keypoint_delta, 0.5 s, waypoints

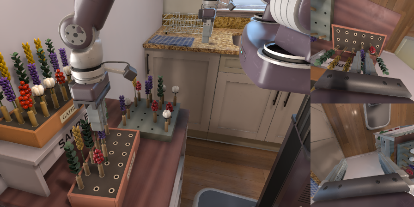R 231 263 970, 0 100 0, -32 0 -95, 94. L -141 321 414, 1 100 0, -14 0 -99, 13. Base. Camera 511, 0 54 84, 100 1 0

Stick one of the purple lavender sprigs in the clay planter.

R500500500500500500500500500 L500522500500500505499500496 B500500500
